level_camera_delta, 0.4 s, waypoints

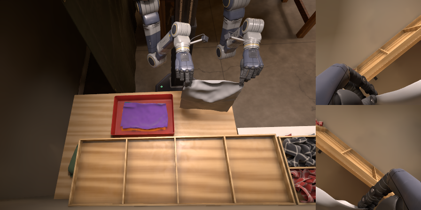R 94 710 420, 3 85 -52, 6 -52 -85, 0, tips 14 36 124, 24 46 124, 6 48 125, -10 43 56, -22 41 51. L 336 710 424, -6 85 -52, 10 53 84, 0, tips 21 -49 121, 25 -59 127, 5 -35 116, -10 -43 56, -22 -42 51. Base. Camera 1134, -5 91 41, 100 6 0

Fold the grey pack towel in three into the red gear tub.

R500497499499500500500t507541477i492481489m497479486r500500500l500500500 L500497499499500500500t501470480i493529486m499502498r500500500l501500500 B500500500
